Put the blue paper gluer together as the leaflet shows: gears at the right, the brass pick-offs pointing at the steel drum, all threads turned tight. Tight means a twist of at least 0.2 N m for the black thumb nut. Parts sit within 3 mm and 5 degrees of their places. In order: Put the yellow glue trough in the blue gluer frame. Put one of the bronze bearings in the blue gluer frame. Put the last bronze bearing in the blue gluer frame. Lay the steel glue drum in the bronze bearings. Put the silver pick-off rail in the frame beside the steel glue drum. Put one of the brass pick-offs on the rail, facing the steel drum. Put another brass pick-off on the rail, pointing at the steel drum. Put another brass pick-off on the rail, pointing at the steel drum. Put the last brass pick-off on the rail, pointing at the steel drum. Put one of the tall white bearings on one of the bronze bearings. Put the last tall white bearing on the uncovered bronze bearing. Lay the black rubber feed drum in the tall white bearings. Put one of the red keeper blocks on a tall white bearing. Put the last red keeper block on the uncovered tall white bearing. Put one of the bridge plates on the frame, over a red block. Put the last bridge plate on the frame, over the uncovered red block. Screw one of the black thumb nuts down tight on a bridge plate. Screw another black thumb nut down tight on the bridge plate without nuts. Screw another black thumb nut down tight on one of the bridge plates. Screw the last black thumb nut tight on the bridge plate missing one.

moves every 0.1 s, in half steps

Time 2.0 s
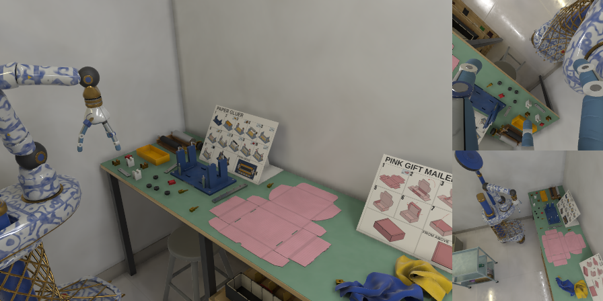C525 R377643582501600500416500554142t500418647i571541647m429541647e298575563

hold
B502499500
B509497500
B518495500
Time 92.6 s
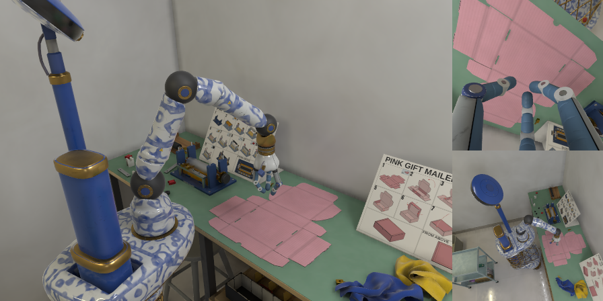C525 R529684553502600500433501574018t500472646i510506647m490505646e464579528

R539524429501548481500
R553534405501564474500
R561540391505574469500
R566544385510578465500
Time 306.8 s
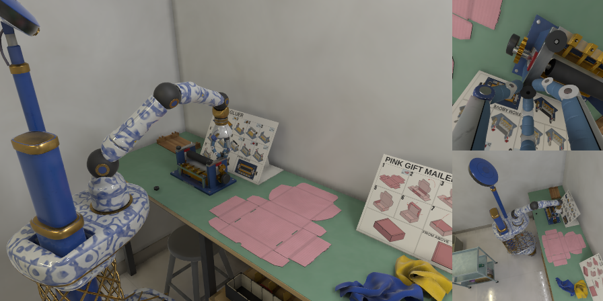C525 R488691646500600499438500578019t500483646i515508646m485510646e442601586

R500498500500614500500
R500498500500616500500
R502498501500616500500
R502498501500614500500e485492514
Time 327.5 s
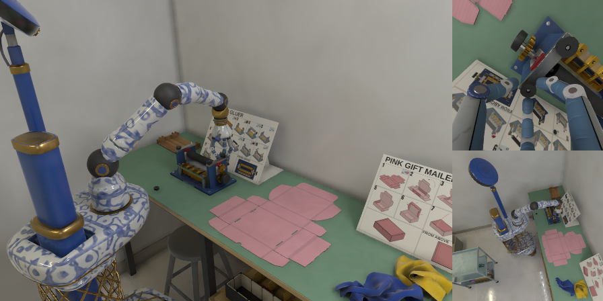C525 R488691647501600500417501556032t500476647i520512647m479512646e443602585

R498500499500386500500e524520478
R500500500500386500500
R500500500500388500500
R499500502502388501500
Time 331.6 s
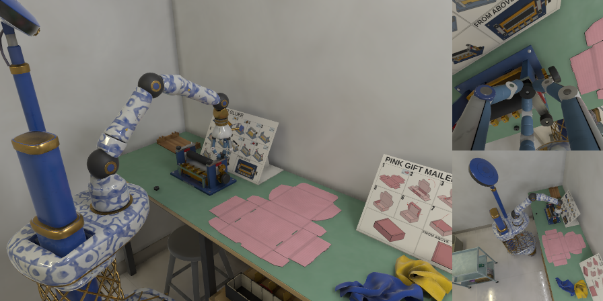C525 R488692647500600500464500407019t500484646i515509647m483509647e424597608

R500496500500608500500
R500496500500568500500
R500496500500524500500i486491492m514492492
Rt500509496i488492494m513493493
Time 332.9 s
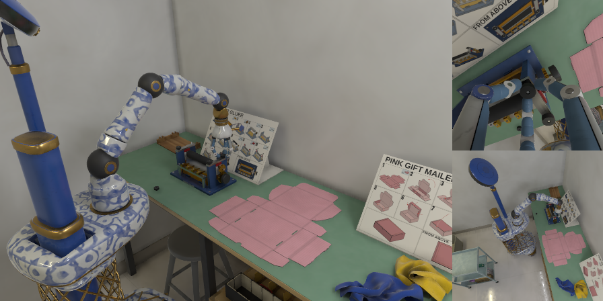C525 R488692647500600500480500402027t500480647i518511647m480511647e425597607

R498500499502390501500t500496500i503502500
R498500499502390501500i501500500m501500500
R500500500500390500500
R500500500500390500500
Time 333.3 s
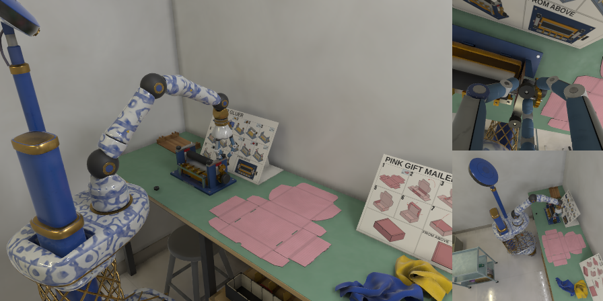C525 R488692647500600500559499419033t500476646i521512647m479512647e428597603

R500500500502390501500
R500500500502390501500
R500500500500390500500e520504475
R500500500500390500500
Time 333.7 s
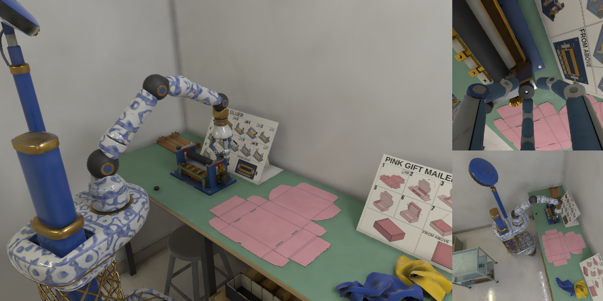C525 R488692647501600500599499488032t500476646i521512647m480512647e432597598

R501500498500390500500
R500500500499390502500
R498500499499388502500
R500500500502388501500
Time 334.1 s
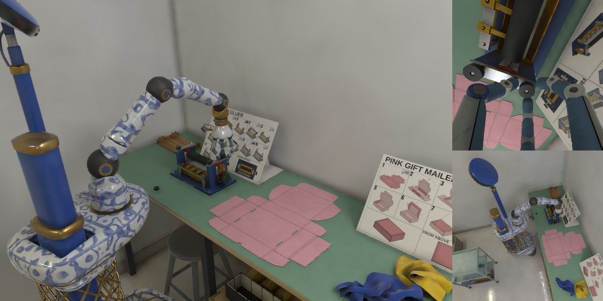C525 R488692647501600499576500565032t500476646i521512647m480512647e435598594

R500500500502390501500
R500500500500390500500
R500500500500390500500
R498500499500390500500e522512476
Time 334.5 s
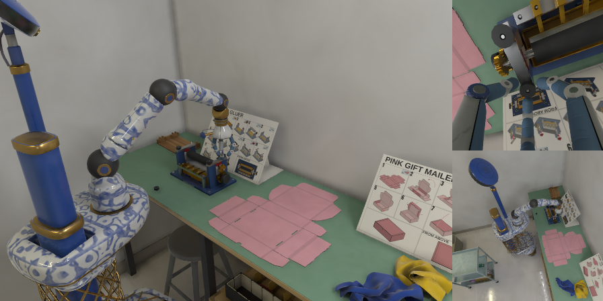C525 R488692647501600500514500599032t500476646i521512647m480512647e439600589

R500500500500390500500
R500500500500390500500
R500500500502390501500
R500500500502390501500
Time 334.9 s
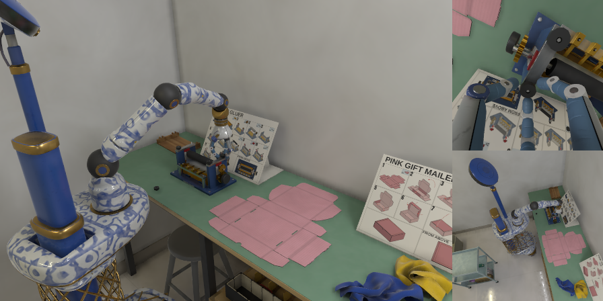C525 R488692647501600500429500570033t500476646i520514647m480512647e443603585

R500500497500398500500
R500500500500436500500
R500500500500476500500
R500500500
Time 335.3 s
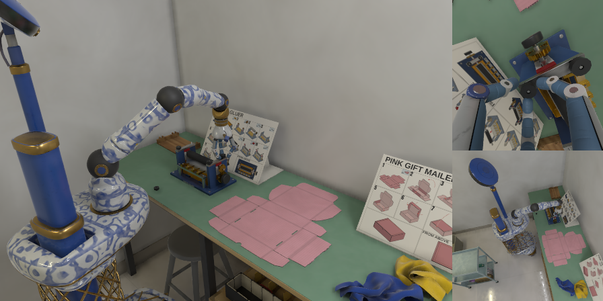C525 R488692647500600500404500528032t500476646i521512646m480512647e445604582

hold
R500500500500502500500t500503500i498499500m502498500
R498500499500510500500t500505500i496498500m504497500
R498498499500520500500
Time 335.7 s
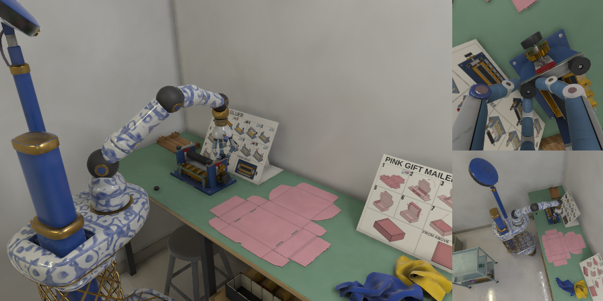C525 R488692647500600500405500533026t500480647i519510646m482510647e445604583

R498498499499530502500t500505500i496498500m504498500
R500498500499542502500t500505500i496498500m505498500
R500500500498568499500t500499500i496498500m501500500e494494508
R500500500498592499500t500504498i496498498m505496497
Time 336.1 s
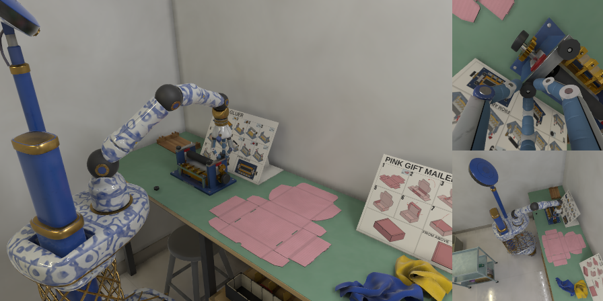C525 R488692647500600500421500561022t500482647i517509647m484510647e444603584

R500500500500602500500t500512494i485493492m514490491
R500500500500604500500t500520490i477489485m524485484
R500498500500604500500t500522488i473488482m525485483
R500498500498606499500t500520489
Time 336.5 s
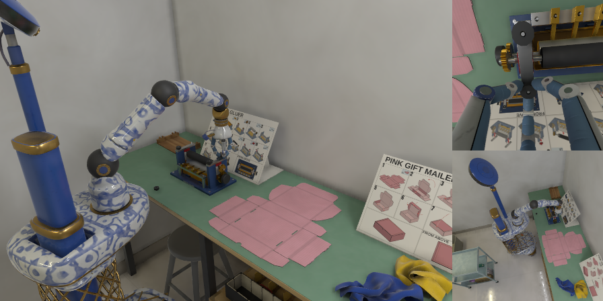C525 R488692646500600500486500599018t500484646i516506646m486510646e440600588

R500498500498606499500i473490483m524484483
R502496501500602500500m523483483
R502496501500586500500
R502496501500568500500
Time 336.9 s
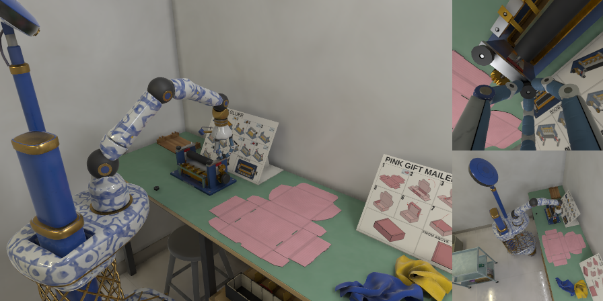C525 R487692646500600500560500580018t500484646i517506645m486510646e436598592

R502496501500560500500i472492483m523482483
R502496501500558500500
R502496501498558499500e494498505
R503496500500558497500
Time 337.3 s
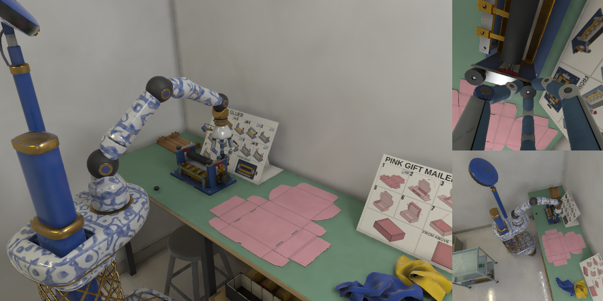C525 R487692647500600500589500546018t500484646i516506645m486510646e435598594

R503496500501558498500
R503496500500558500500i472493483
R503496500500558500500
R503496500500558500500i471494483m522481483
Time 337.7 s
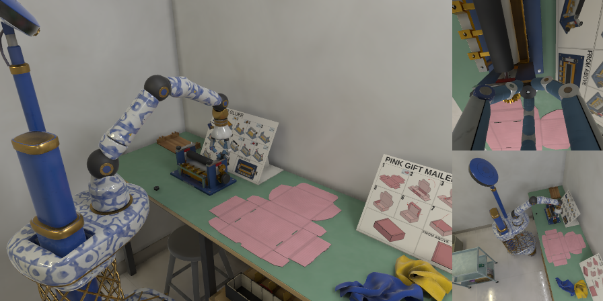C525 R487692647500600500600500505018t500484646i517505645m487511646e433597596

R503496500500558500500
R503496500498558499500i470497483m520479483
R503496500500560497500
R504496498501556498500i469499483m519477483
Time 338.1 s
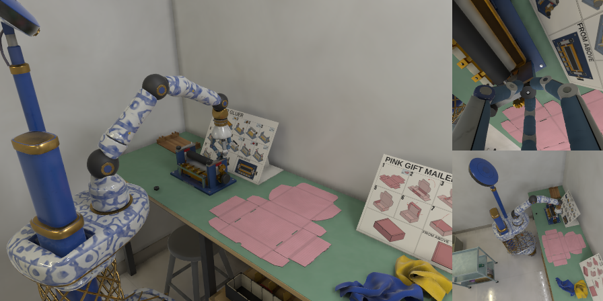C525 R487692647500600500593500463018t500484646i516503645m487513646e431597599

R504496498500544500500
R504496498498530499500t501519489i469501483m518475483
R500500500500494500500t501519489i469502484m518474483
hold
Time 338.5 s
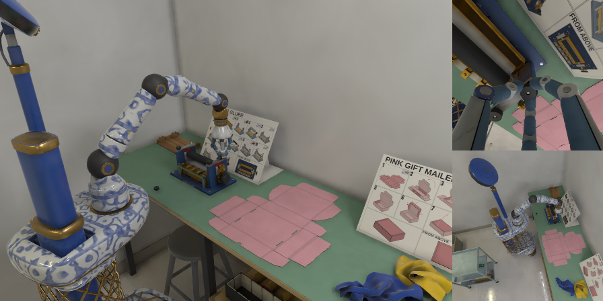C525 R487692647500600500588500452017t500485645i516503645m487513646e430597600

Rt501519490i469503484m518472483
hold
Rt501519490i469504484m518472482
Rt501514493i475500488m517479486
R500498497t500505498i492499497m506493497
R500496497t500499500i501500500m500501500
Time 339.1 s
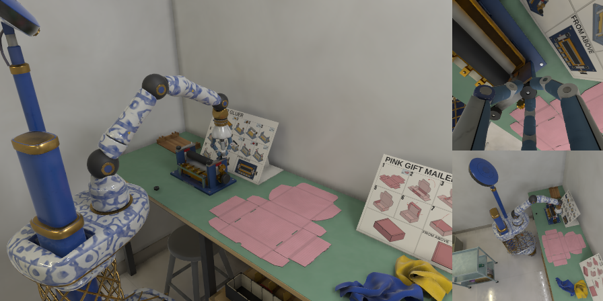C525 R487692647500600500589500455019t500484646i517503645m487513646e430597600

R501496498i501501500m499500500
Rt500499500i500502500m498500500
Rt500498499i500503499m497500499
Rt500495500i503505500m494502500
Rt500491500i506508500m493501500
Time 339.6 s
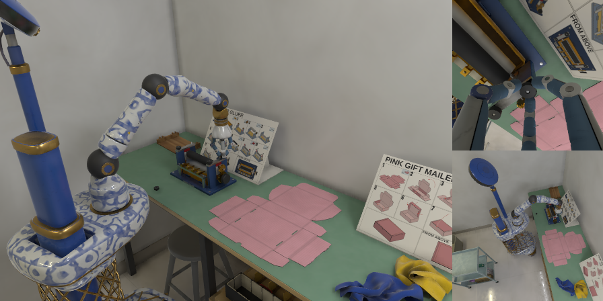C525 R487692647500600500589500455026t500480646i519506645m483514646e430597600

Rt500493501i505508501m494500501
Ri503505501
R498492499i500503501m498499500
R496480499500498500500
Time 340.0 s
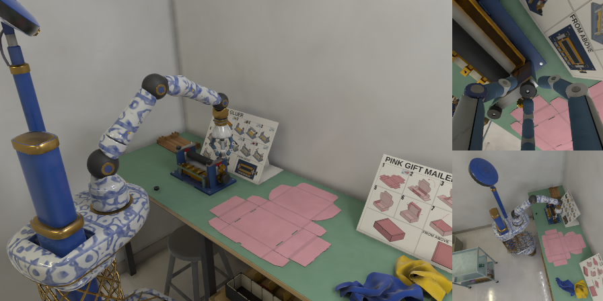C525 R487692647500600500589500455037t500473647i524513646m478514647e430597600

R480472498500482500500
R459470495500462500500
R433476491500440500500
R409488489502418501500
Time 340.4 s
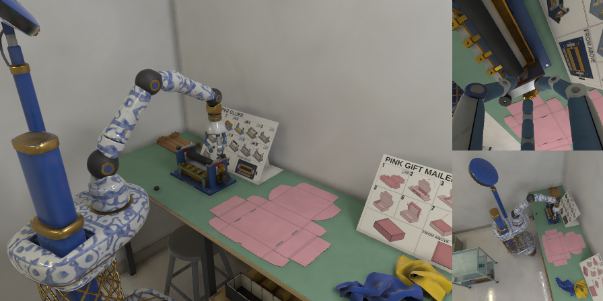C525 R479686646500600500598500480038t500473647i523514647m477514646e424590595

R398502488502406501500
R393514487500402500500
R391530488499400502500
R391546488499400502500
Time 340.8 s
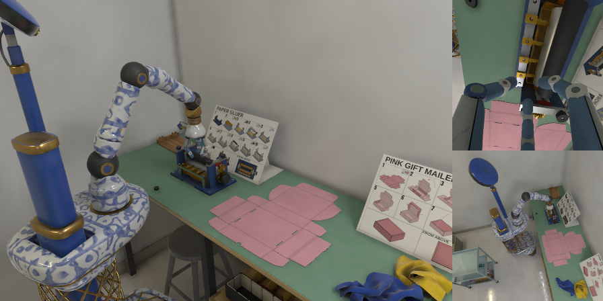C525 R456689643501600501587499550038t500473647i523514647m477514646e414582589

R392560486499402502500
R392566486499402502500e496498499
R392568486499402502500e503504507
R394568486499402502500
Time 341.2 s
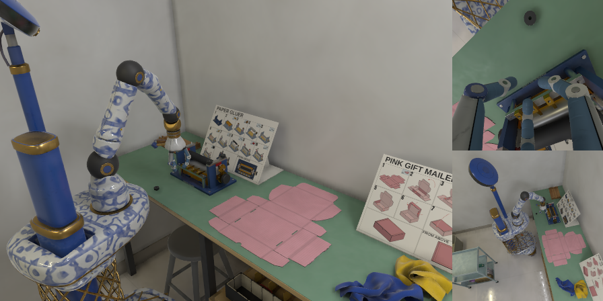C525 R433703641501600500530500595038t500473647i523514647m477514646e412581589

R396566487499404502500
R399562489502410501500
R419550489502428501500
R444534492499450502500
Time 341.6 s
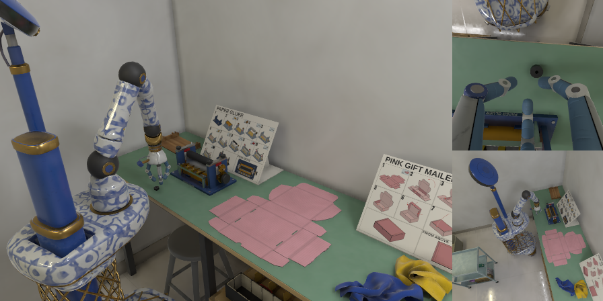C525 R412716639501600500466500594038t500473647i523514647m477514646e412584596

R471518496499474502500
hold
hold
R500500500500500500500
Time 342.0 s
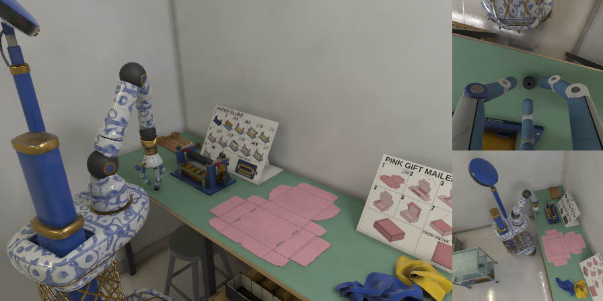C525 R408718638500600500455500589038t500473647i523514647m477514646e412585599

hold
hold
R500508503502500501500
R501518506502498501500
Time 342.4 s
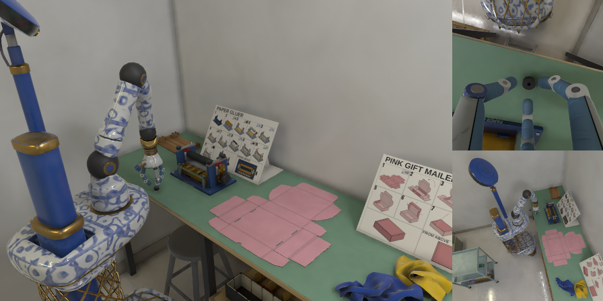C525 R408719638500600500455500589038t500473647i523514647m477514646e412586599

R501526506
R500528503
R500524500
R500514500
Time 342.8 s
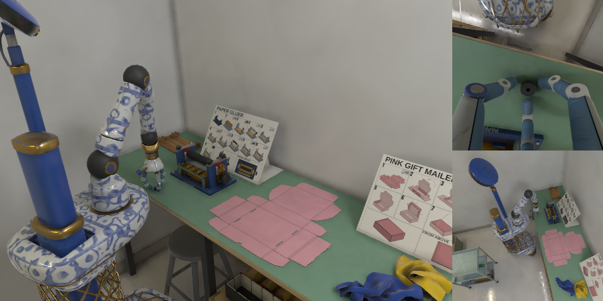C525 R408725639500600500454500589038t500473647i523514647m477514646e413589605

R498506499
hold
hold
Rt500501500i499499500m500499500
Rt500505500i496497500m504497500
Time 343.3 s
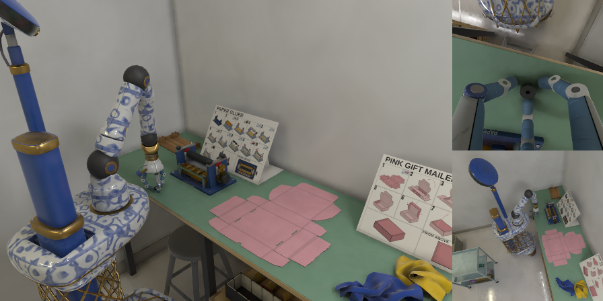C525 R408726639500600500454500589038t500473647i523514647m477514646e413589606

Ri496497500
Rt500505500i495497500m504498500
Rt500505500i495497500m504498500
Rt500505500i495497500m504498500
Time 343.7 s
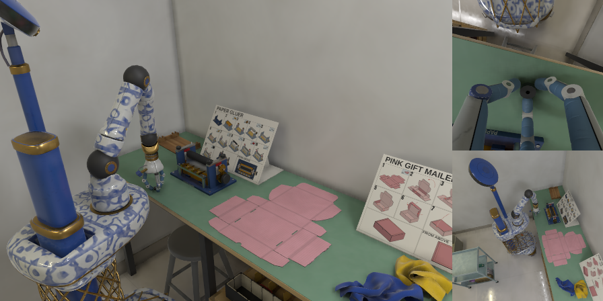C525 R408726639500600500454500589026t500479647i518510647m481511647e413589606

Rt500505500i495497500m504498500
Ri499500500m501500500
Rt500504498i495497497m505497498
Rt500507496i490494494m510494495
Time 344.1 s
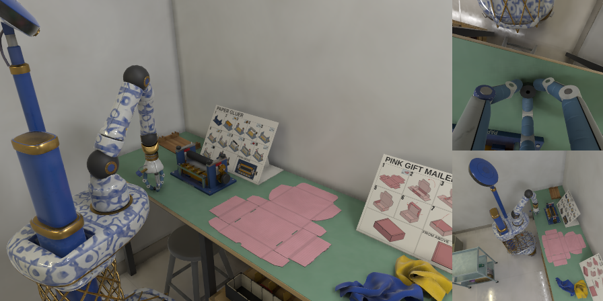C525 R408726639500600500454500589021t500483647i516509647m483510647e413589605

Rt500510495i486492492m513492493
Ri487493493
Rt500509496m512494494
Ri488493494
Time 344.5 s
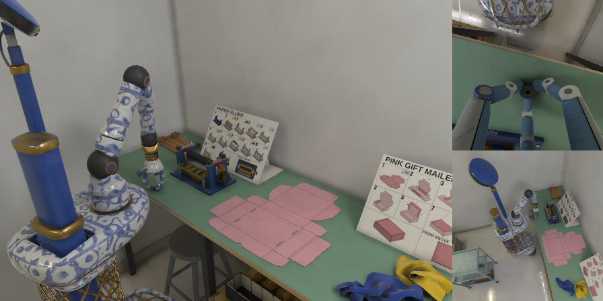C525 R408726639500600500454500589020t500483646i515509646m484509646e413589606

hold
hold
R503490502500496500500
R507476507500490500500
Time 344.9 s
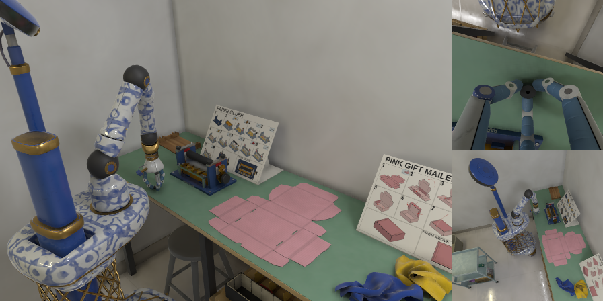C525 R409724639500600500452500588020t500483646i515509646m484509646e413589605

R518452523502472501500
R531426542502450501500
R546408560500430500500
R555400571500414500500
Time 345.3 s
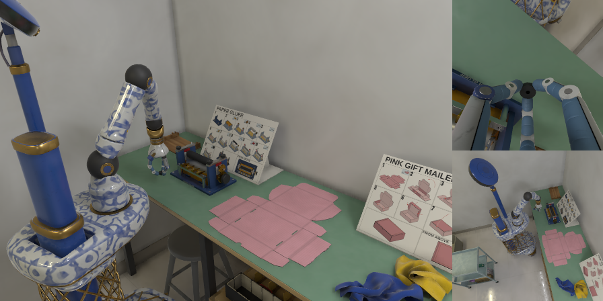C525 R415710647500600501426500567020t500483646i515509646m484509646e418586595

R560400578500406503500
R560402578500406503500
R562416579502404501500e554538504
R564438583503400500500e560552523
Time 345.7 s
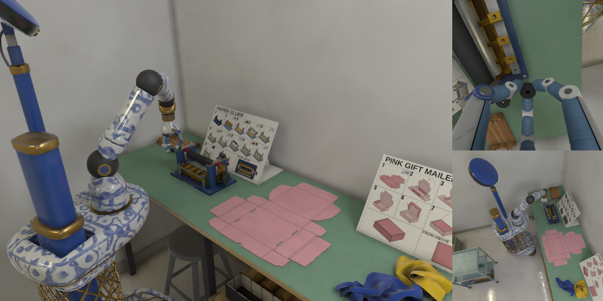C525 R428690663499600500400499504020t500483646i515509646m484509646e428591591

R565464584501398498500e558568542
R565486584501398498500e549578555
R562502582503402500500
R557508575503408500500
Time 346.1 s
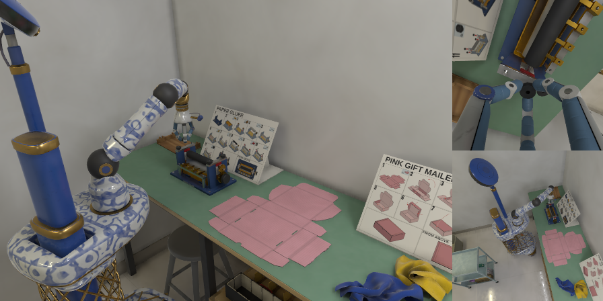C525 R443685683498600500430499429020t500483646i515509646m484509646e438607602

R544512556501432498500
R526514536501458498500
R513510517502478497500
hold
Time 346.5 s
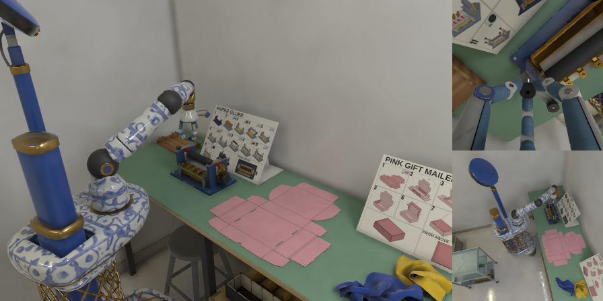C525 R448687689499600500452499412020t500483646i515509646m484509646e440616609

hold
R499500502
hold
R500500500
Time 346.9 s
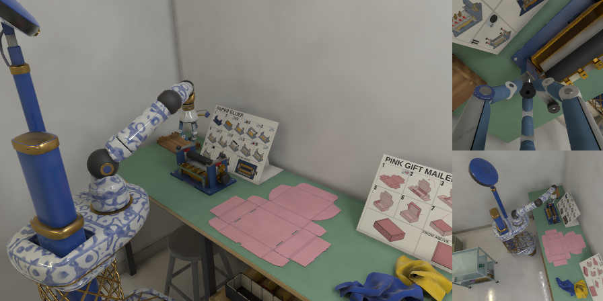C525 R448687689500600500452500412020t500483646i515509646m484509646e440616609

R503502500
R503504500500500497500
R502506501
R500508500
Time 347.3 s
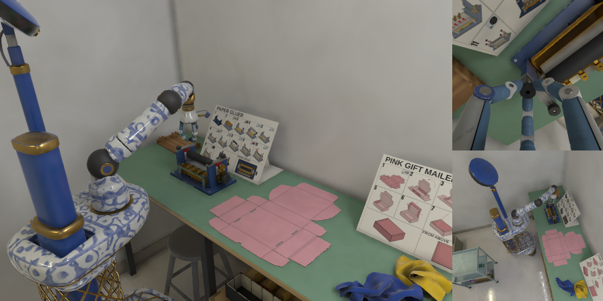C525 R449688690501600500452500412020t500483646i515509646m484509646e440616610

R500510500
R500510500
R500508500
R500496500
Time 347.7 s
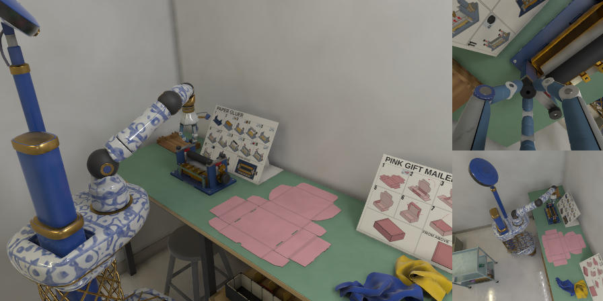C525 R449690689501600500452500412019t500483646i516509646m484509646e440616610

hold
hold
hold
hold
hold
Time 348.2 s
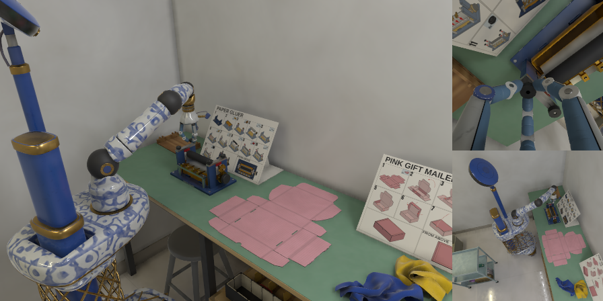C525 R449689689501600500452500412019t500483646i516509646m484509646e440616610

R500496500
R500492500
R500488500
R500488500
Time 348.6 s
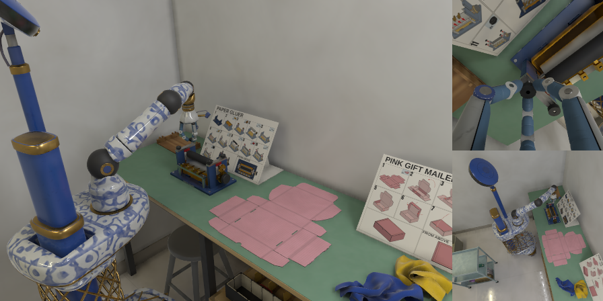C525 R449688689501600500452500412020t500483646i516509646m484509646e440615610

hold
hold
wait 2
R501502498
R501506498501500498500
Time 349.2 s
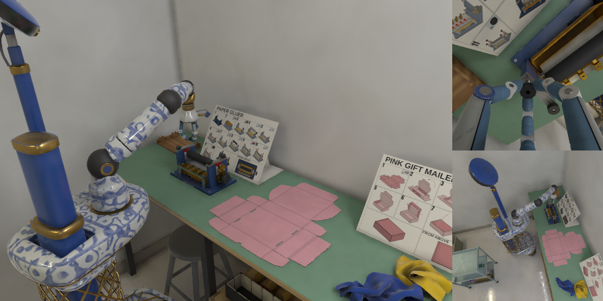C525 R449687689501600500452500412020t500483646i516509646m484509646e440615610

R500508497
R498508499
R500508500
R500508500
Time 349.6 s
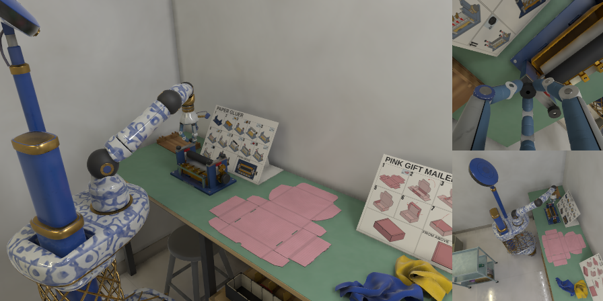C525 R449689689502600500452501412020t500483646i516509646m484509646e440615609

R500508500
R500508500
R500510500
hold
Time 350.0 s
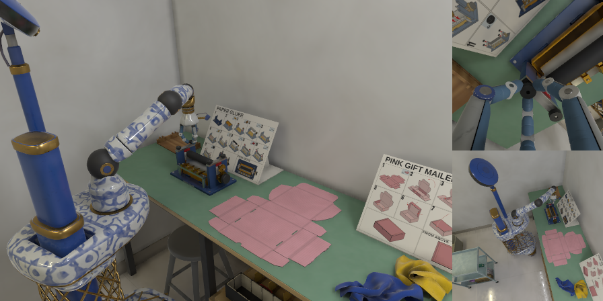C525 R449691689502600500452501412019t500483646i515509646m484509646e440616610

hold
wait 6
R503500500500528500500i487493493m513494494
R503500500498560499500t500510496i486493493
R501500498498586499500t500510495
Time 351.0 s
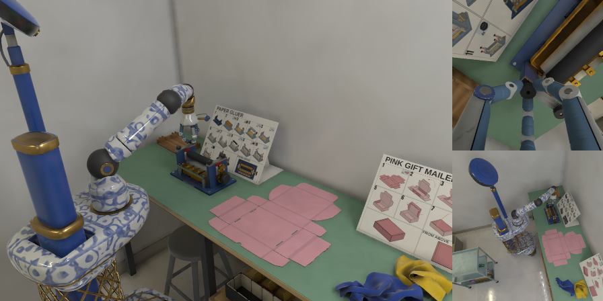C525 R449691689502600500435501424019t500483646i515509646m484510646e439615610

R503500500500604500500
R503500500500614500500m513493493
R501498498498616499500e485488507
R500498500498614499500
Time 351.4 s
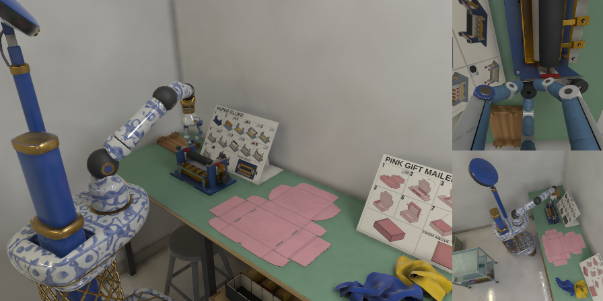C525 R449691689501600499400501495019t500484646i516509647m484510646e435612612

R500500500500614500500
R500498500500616500500
R500498500500616500500
R500498500498614499500
